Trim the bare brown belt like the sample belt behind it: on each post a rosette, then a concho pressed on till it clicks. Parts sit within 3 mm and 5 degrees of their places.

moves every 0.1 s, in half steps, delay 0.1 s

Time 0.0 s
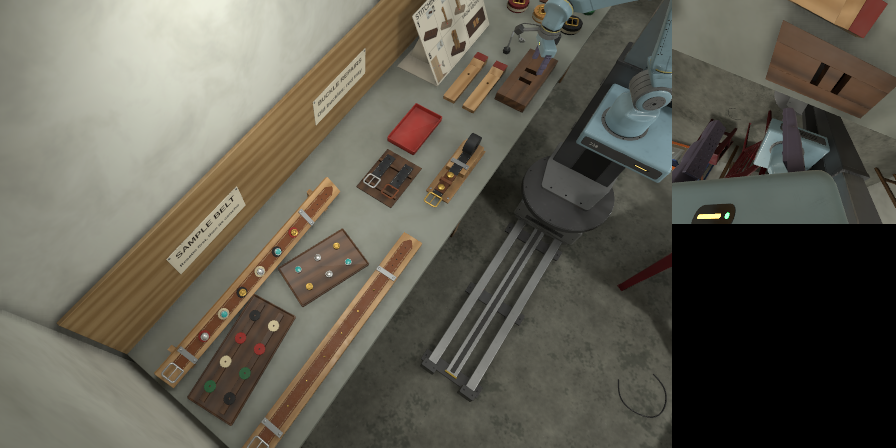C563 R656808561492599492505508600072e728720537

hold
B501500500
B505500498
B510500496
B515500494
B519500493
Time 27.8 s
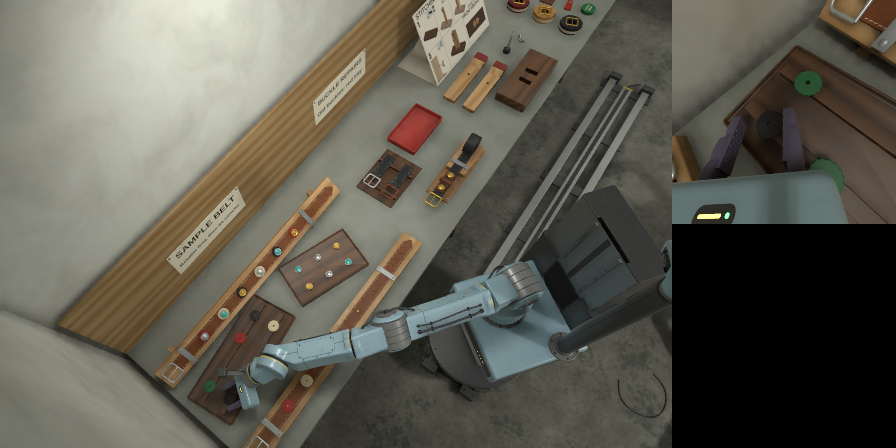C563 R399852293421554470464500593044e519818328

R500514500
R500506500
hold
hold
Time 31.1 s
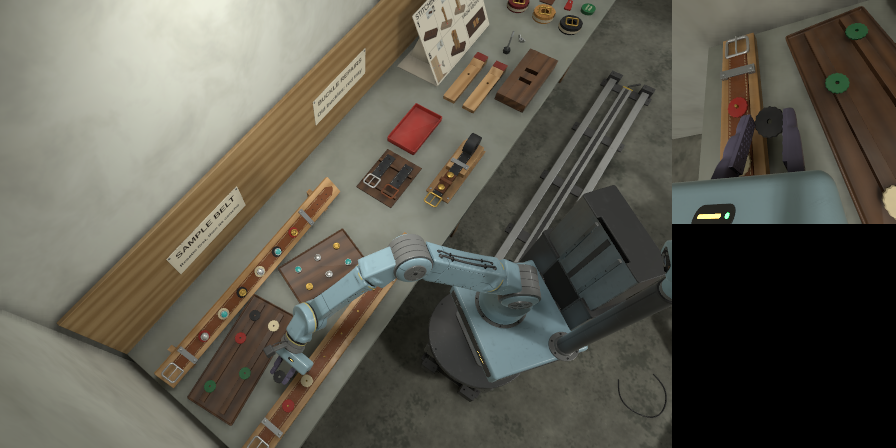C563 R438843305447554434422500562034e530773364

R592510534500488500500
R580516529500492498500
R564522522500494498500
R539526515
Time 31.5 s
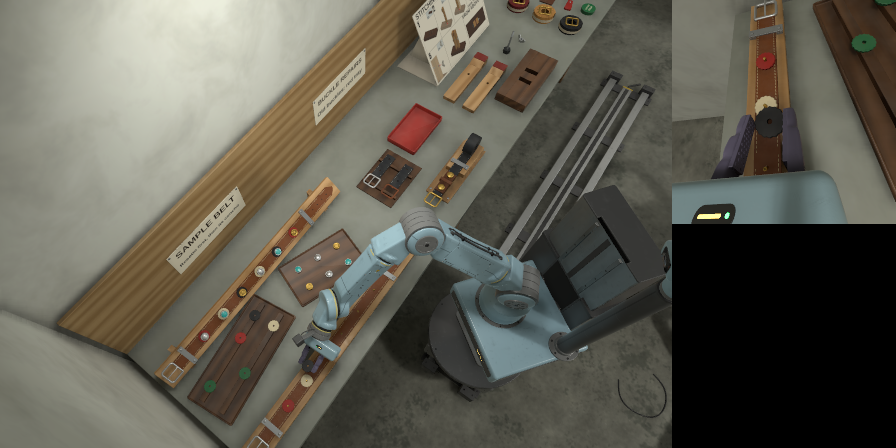C563 R457844312453553430417500555034e537765378

R519522509
R508514501
R502506502
hold
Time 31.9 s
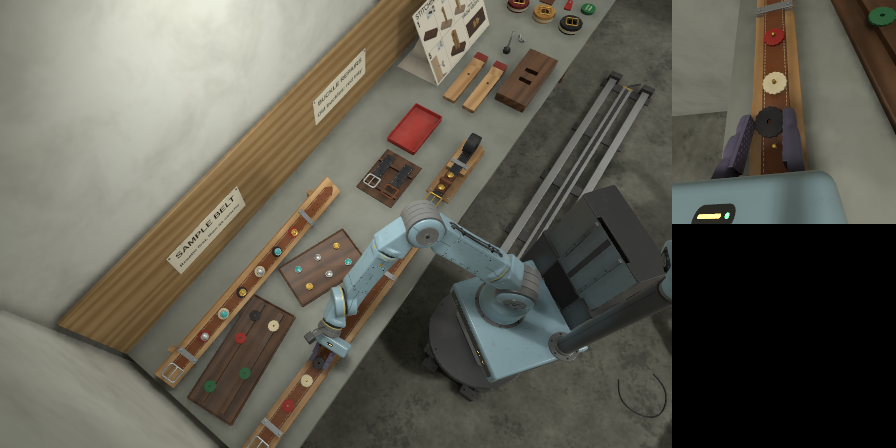C563 R463848314454554429416500554034e538766382

hold
hold
R505500510
R511502517
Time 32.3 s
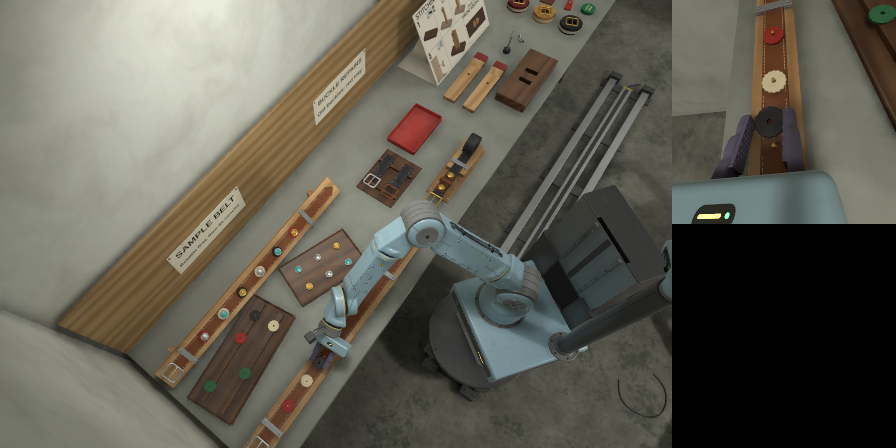C563 R463849314455554429416500554034e538766382

R516504523
R515504519
R509504513
R504506506
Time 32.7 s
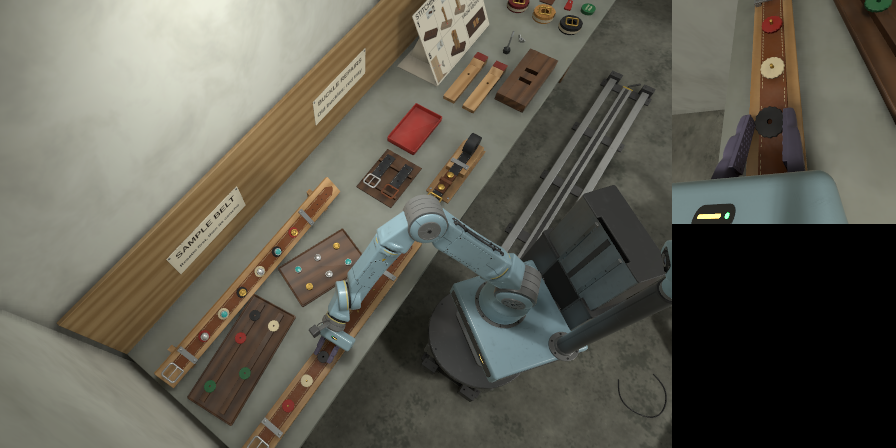C563 R466849319454554429416500554034e540765385

R502508502
R500510502
R500512500
R500512500
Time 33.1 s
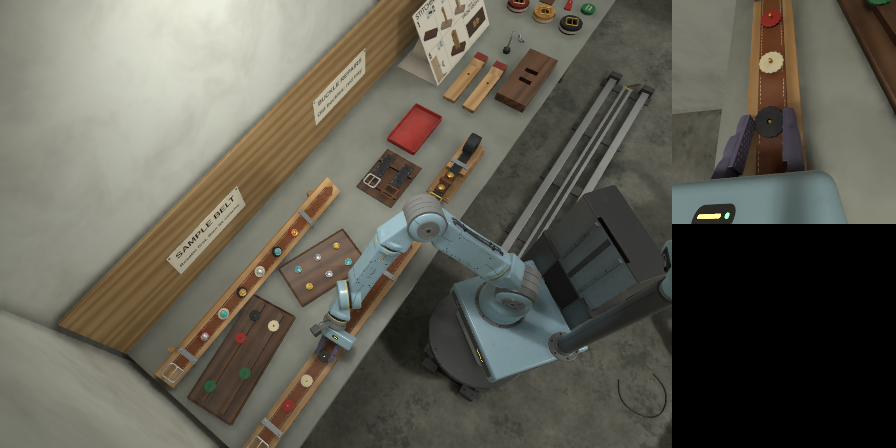C563 R467851319454554429416500554034e539765386

R500508500
hold
hold
R500502500500500500511
hold
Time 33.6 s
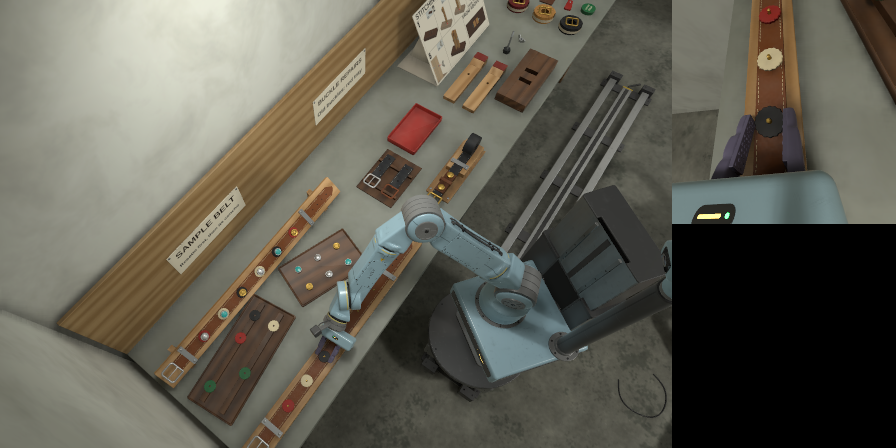C563 R467852319454554429416500554034e539766386

hold
hold
hold
hold
R498488500
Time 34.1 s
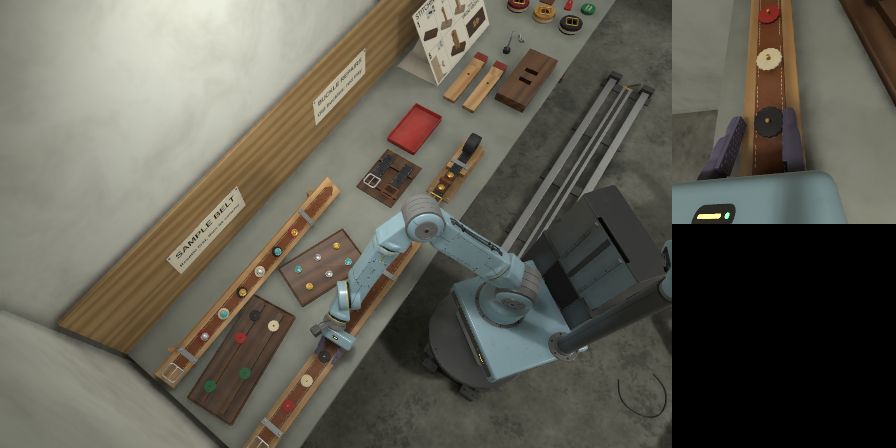C563 R466852319454553429416500554045e539767386

R494476504502502498500
R475464516504510498500
R454462529504516498500
R435472542506518496500
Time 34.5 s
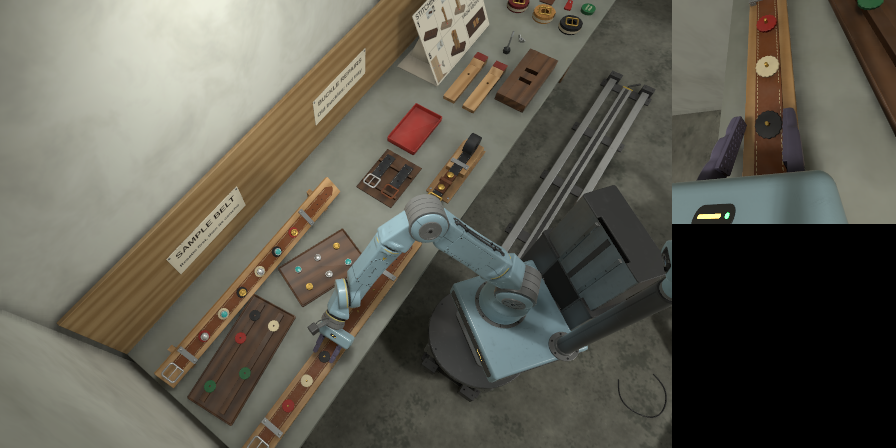C563 R464848321453555431418500557045e541763385

R421486553506522494500
R416494556506524494500
R418500558506524494500
R418504558506522496500
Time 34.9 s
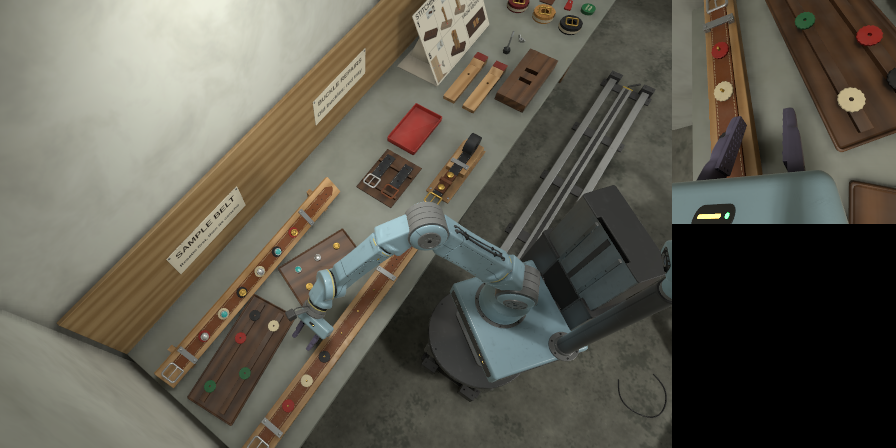C563 R448844331445560442428501569045e539764378

R419510553506520496500
R435516544504516496500
R452522531502510498500
R471524520502506500500
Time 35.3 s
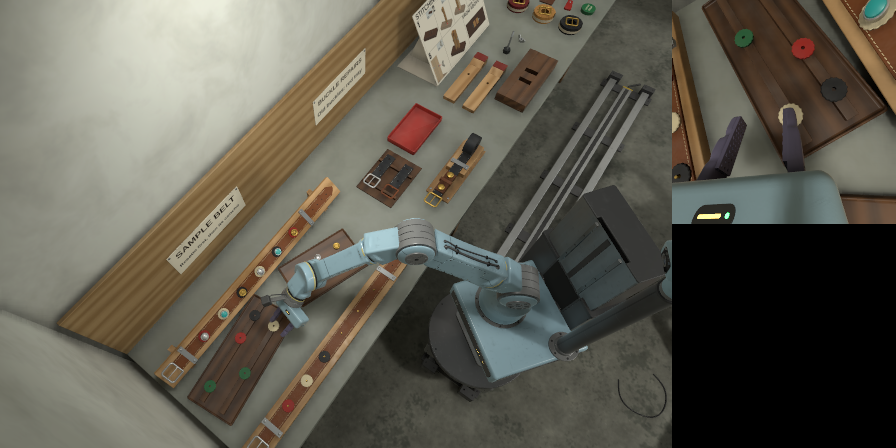C563 R431846343440564452438500579045e532771371

R487520509
R494510504
hold
hold
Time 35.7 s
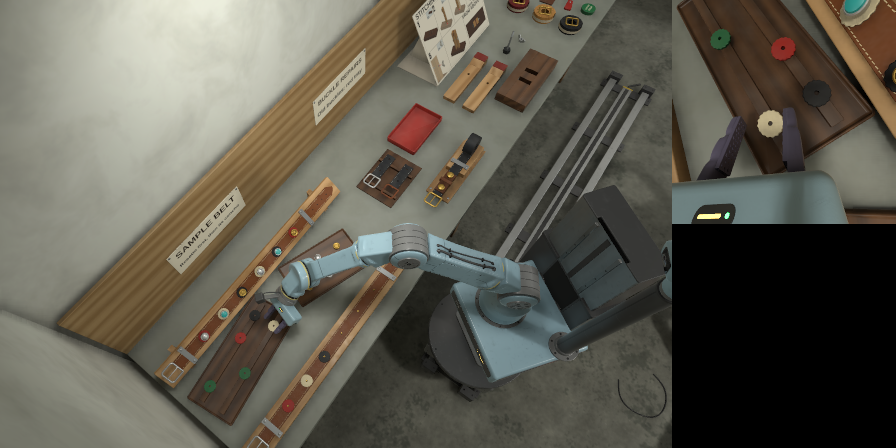C563 R427850346439565455440500580045e529775371

hold
hold
R504512496
R505524492
R504526494
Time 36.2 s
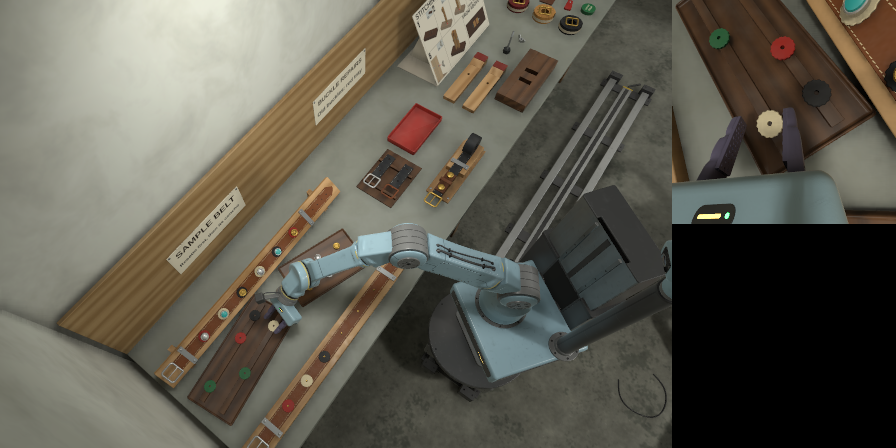C563 R427851345439565455440500580045e529775371

R502518498
hold
R500504500
hold
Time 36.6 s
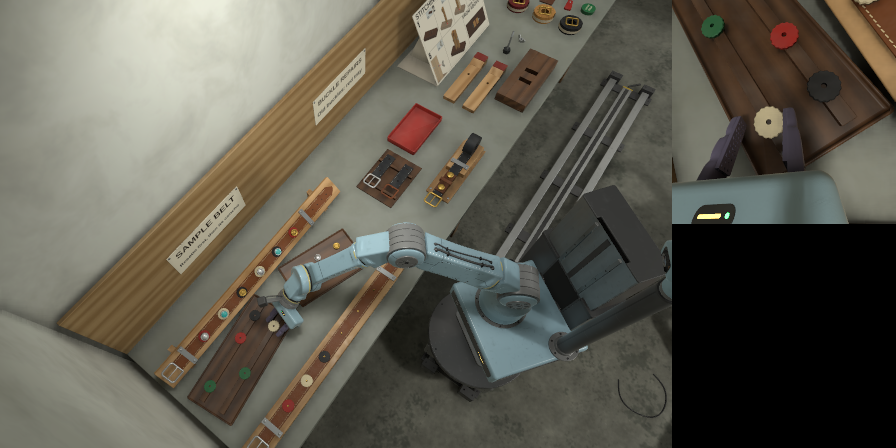C563 R428855345439565455440500580045e528777373

R500500500500500500487
hold
hold
hold
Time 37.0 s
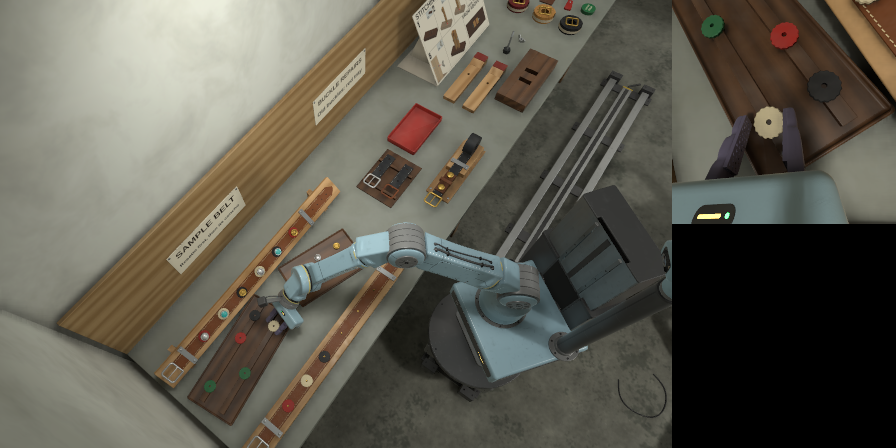C563 R428855344439564455440500580035e528777373

R500500500500500500496
hold
hold
R500486500
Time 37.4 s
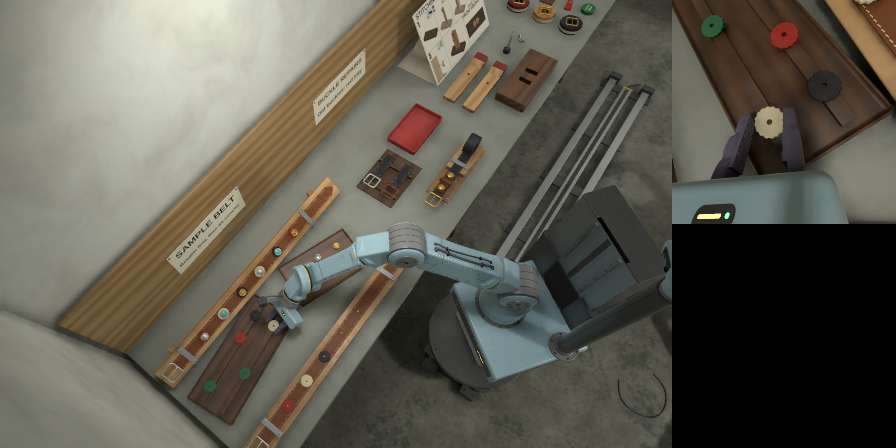C563 R428855344439565455440500580034e528777373

R504470500500502500500
R522454497500504500500
R545450491500506500500
R571462483500506500500
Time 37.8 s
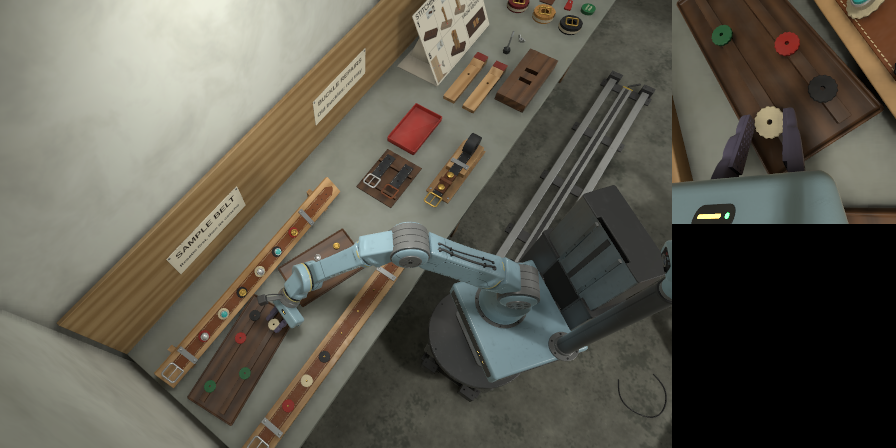C563 R430849344438564455442500581034e531772371

R587482480500506500500
R577494485500506500500e545464551
R557498488500504500500e531478538
R547502489500504498500e524476500
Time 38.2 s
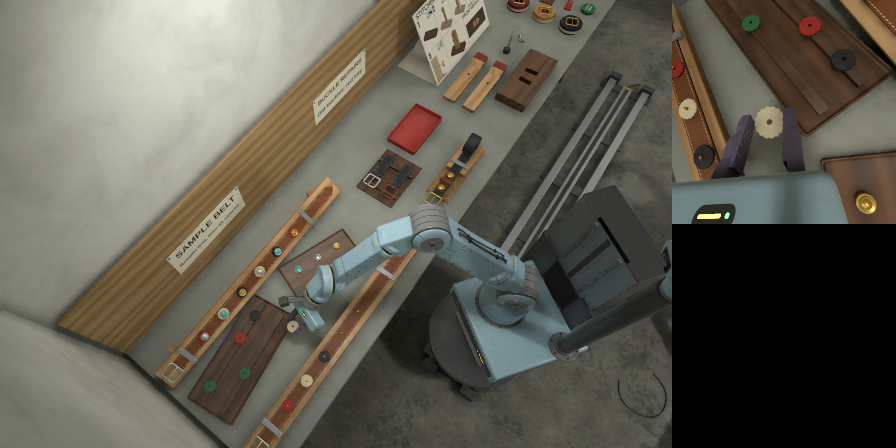C563 R446844341435564459446499584034e542761378

R549504487e526468464
R563504486500504500500
R579504483500506500500
R581506483500508500500
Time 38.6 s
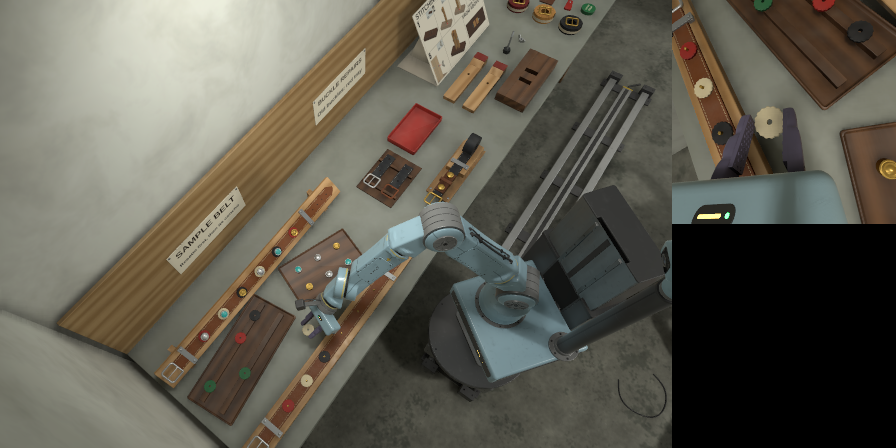C563 R458844338435565460448500585034e549754373

R569514487
R547520491500502500500
R528520494
R512514497
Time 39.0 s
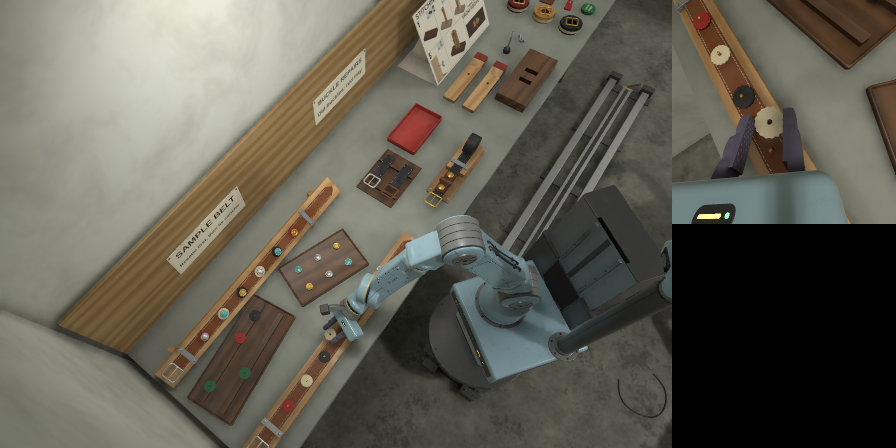C563 R473847335433564463451500587034e556748362

R504506500
hold
hold
hold
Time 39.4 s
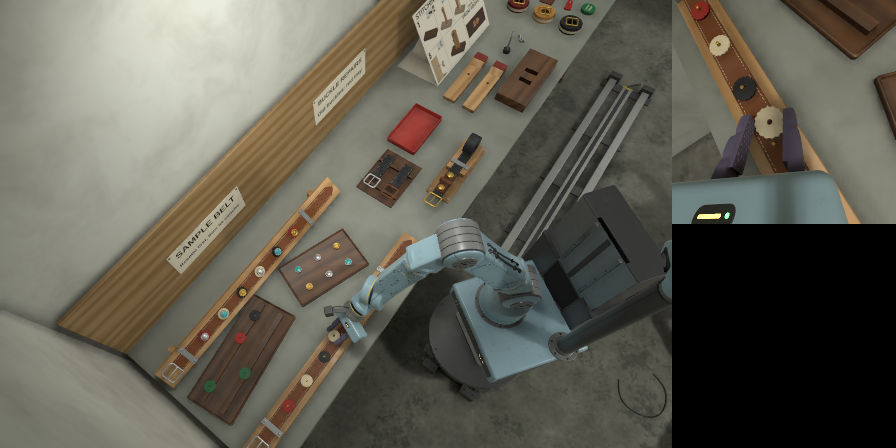C563 R475849335433564463451500587034e555748360

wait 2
R508502503
R519502509
R525502510
R523504511
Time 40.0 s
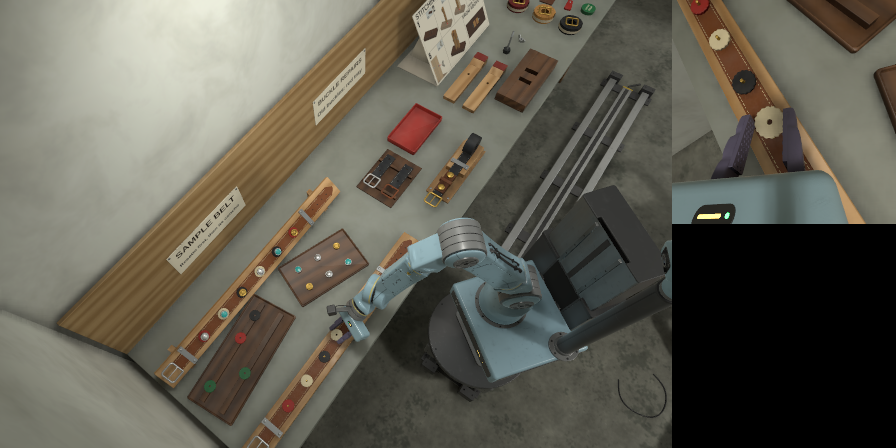C563 R477849336433564463451500587034e556747360

R515504509
R506504504
R502508502
R502510500
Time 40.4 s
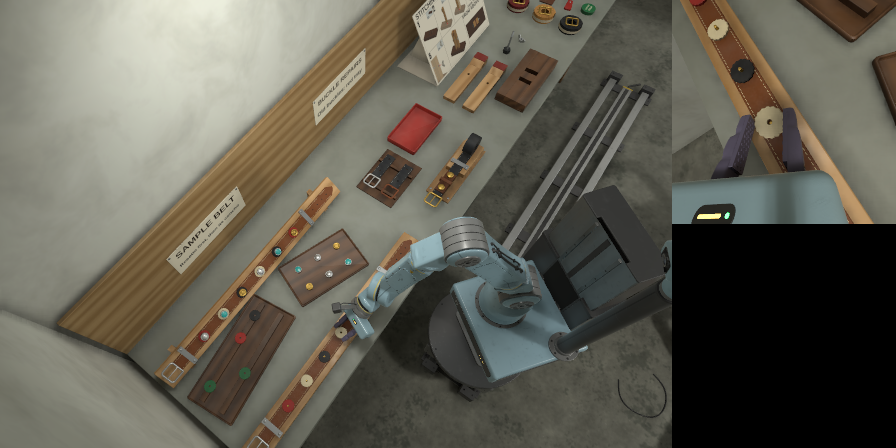C563 R480850338433564463451500587034e557746361

R500512500
R500512498
hold
R500502500
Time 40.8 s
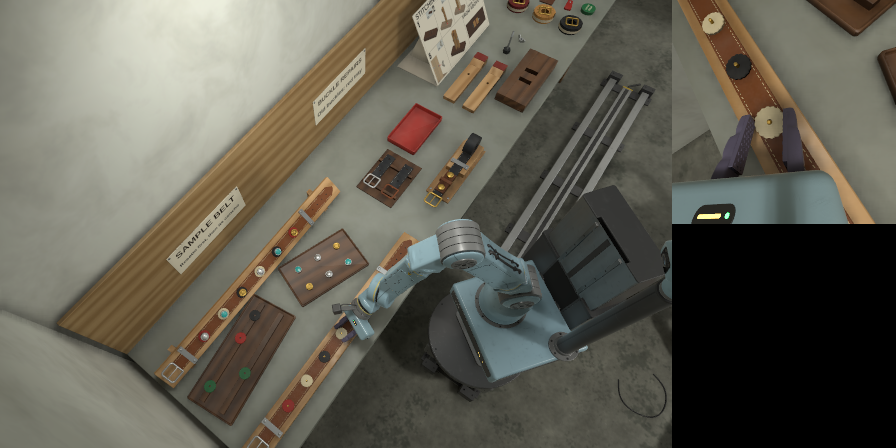C563 R480852337433564463451500587034e555748360

hold
hold
R500500500500500500511
hold
hold
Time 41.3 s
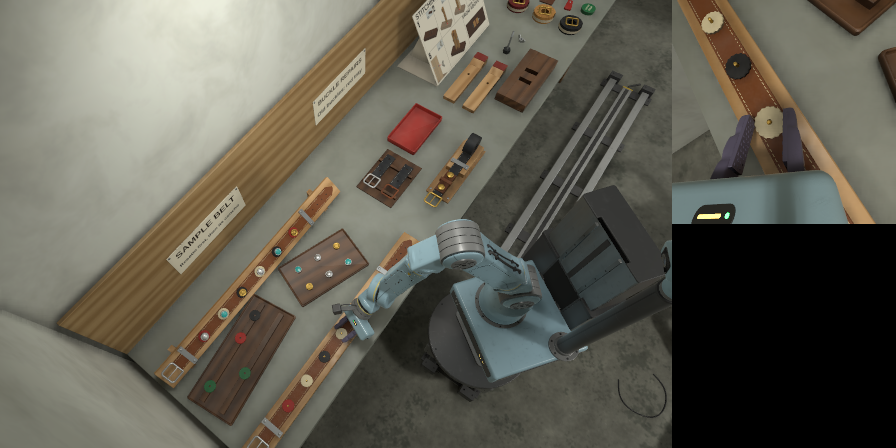C563 R480852338433564463451500587038e555748360

hold
hold
hold
R498486502
R494472504
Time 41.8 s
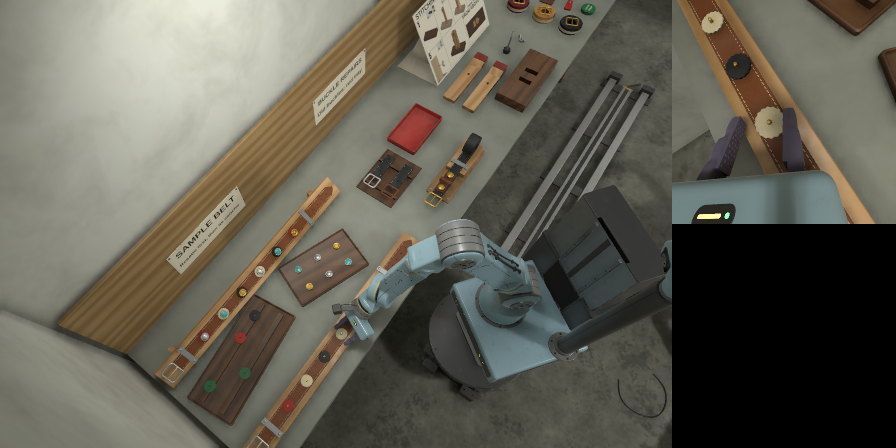C563 R480852338433565463451500587045e555748360

R473460510
R447458516500498500500
R423472523500496500500
R409488524500496500500
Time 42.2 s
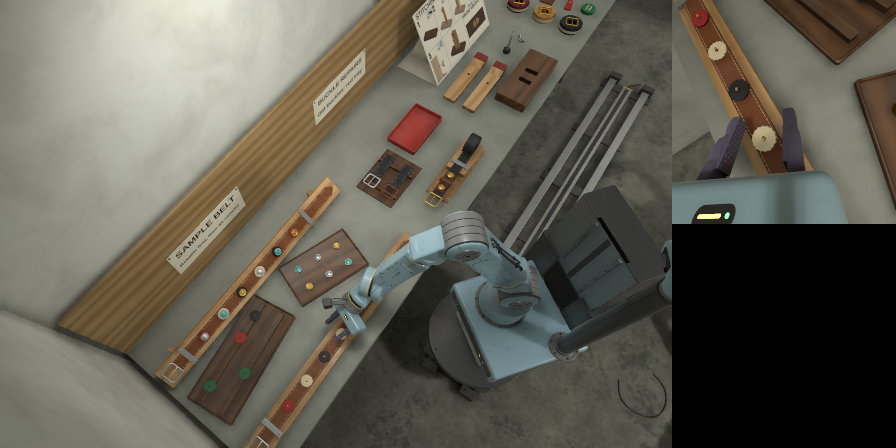C563 R472844340434564462450500587045e558746364

R405496522
R407496520500498500500
R411498522500496500500e451544519
R415500522e453542487
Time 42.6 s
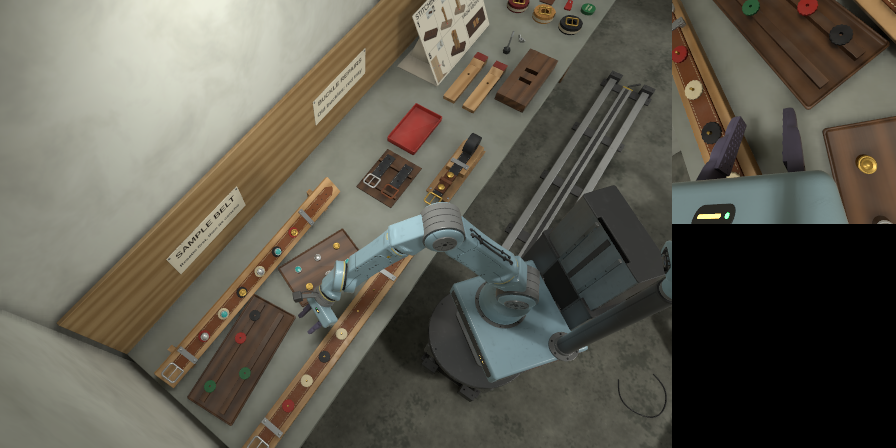C563 R451843345434565461448500586045e548755374

R417498516500496500500e452544475
R409498520e446554474
R405502522498498500500e442566476
R405506520498496500500
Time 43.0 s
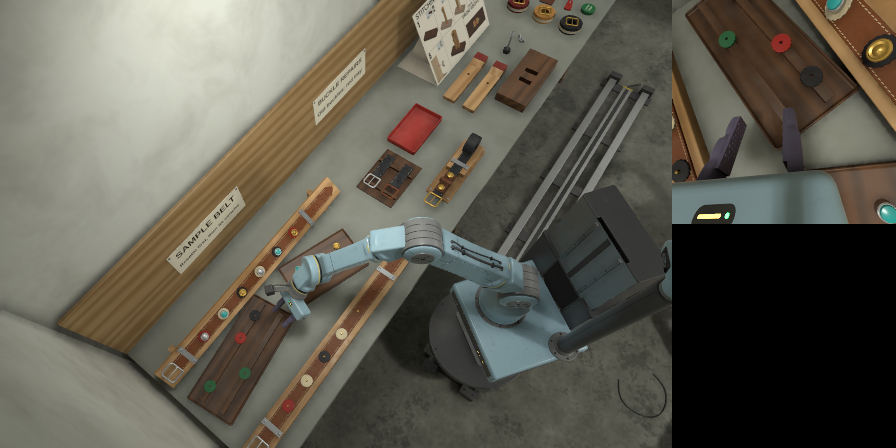C563 R432843350436565459446500584045e537765370

R413512520
R431522517
R451528509
R472526506
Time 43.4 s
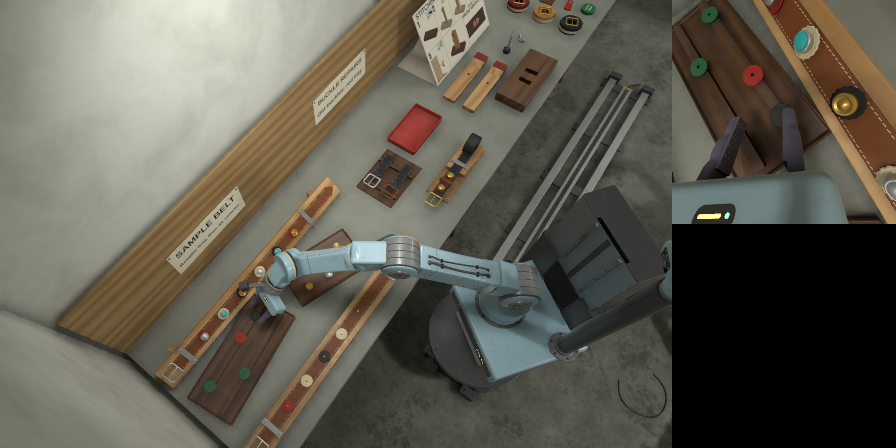C563 R414847353437565458445501583045e524783367

R488518503500500502500
R496508502
R498502502
hold
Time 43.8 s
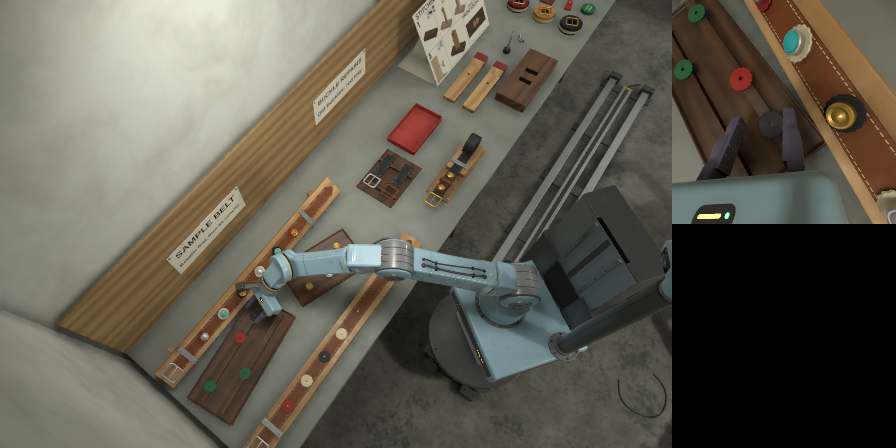C563 R412850354436564458445500583045e521789367

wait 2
R502512498
R504524496
R504526496
R502518498
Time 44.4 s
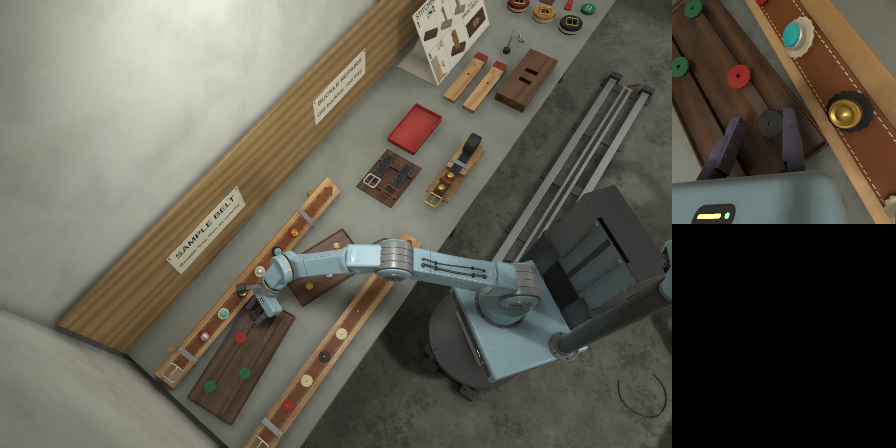C563 R412853354436564458445500583045e521790368

R500510500
R500504500
hold
R500500500500500500486
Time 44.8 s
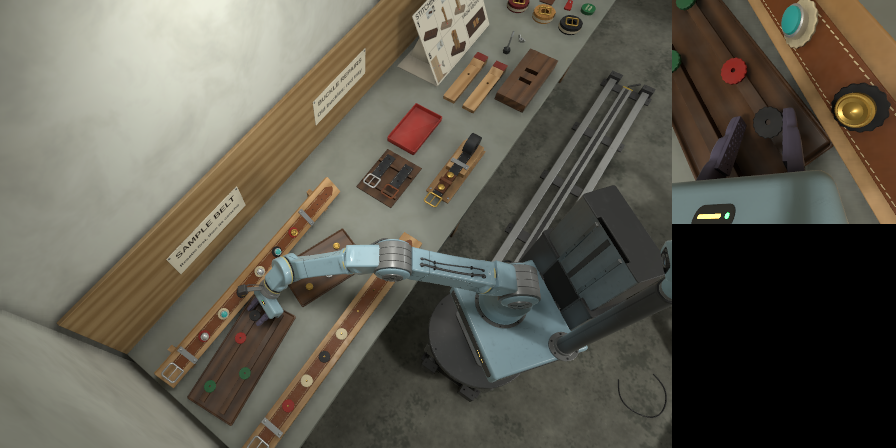C563 R412855353436564458445500583045e520791368

hold
R500500500
hold
hold
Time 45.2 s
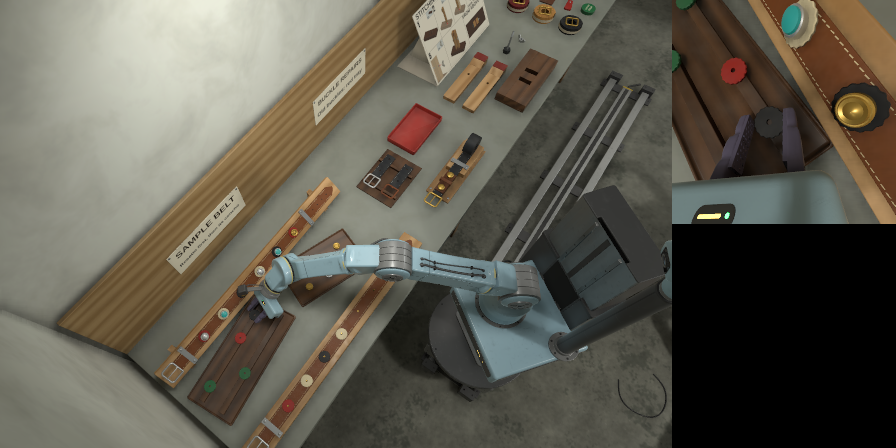C563 R412855353436564458445500583035e520791368

R500500500500498500495
hold
R500500500500500500500
hold
R500498500
R500484500
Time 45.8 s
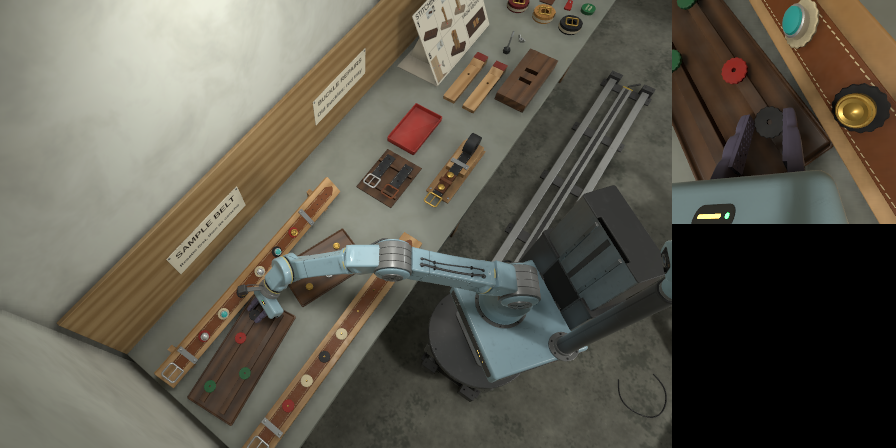C563 R412855353436564457444500583034e520791368

R504466500500502500500
R524448498
R548442499500504500500
R574456501500506500500
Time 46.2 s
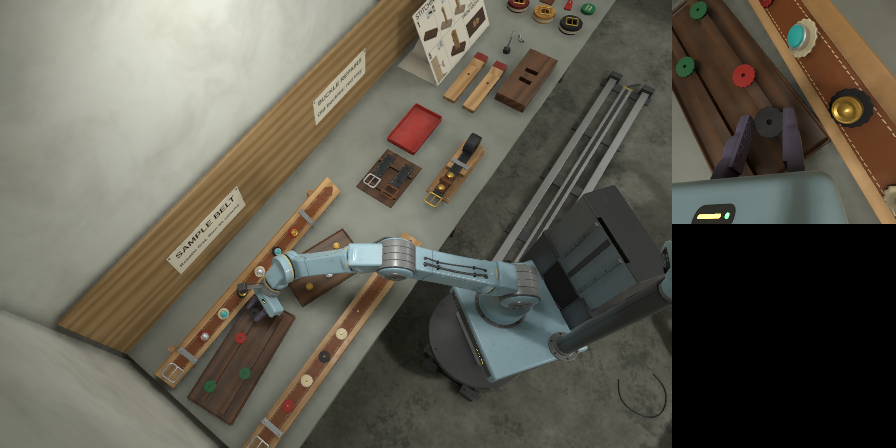C563 R414849353436564458445500584034e523785367

R592480500500506500500
R602494497500504498500
R606500497500504498500
R602502495500506498500
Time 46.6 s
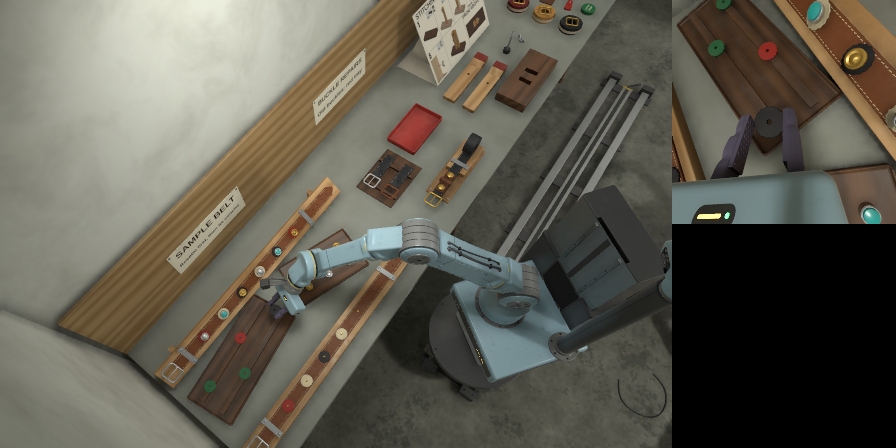C563 R433842353434564461449500586034e537765372

R596504498
R596504498500504500500e554452496
R600502497500506500500e556450470
R606502495500506500500
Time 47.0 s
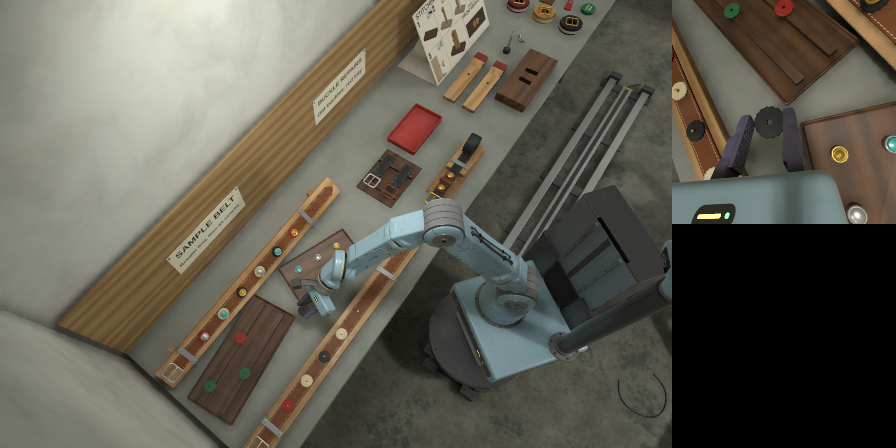C563 R455842353433564463452500588034e550753376

R606504499500506500500
R600510499500506500500
R582520499
R560526500500502500500
